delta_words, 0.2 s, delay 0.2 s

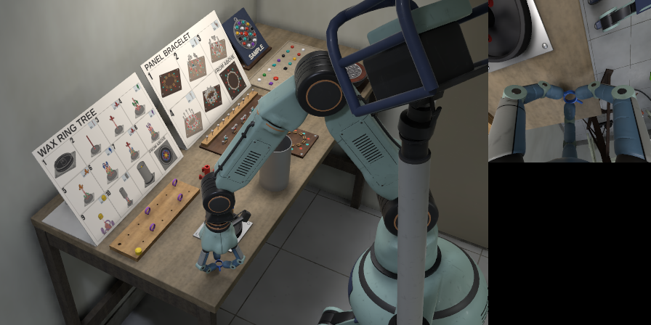R -54 1159 955, -1 100 1, 22 1 -97, 20, tips 0 -19 131, 16 9 132, -15 9 132. Base. Camera 1186, 1 65 76, 100 -1 0

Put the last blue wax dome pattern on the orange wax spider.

R up 32 near 1 close 2t500500500i499499499m501500500
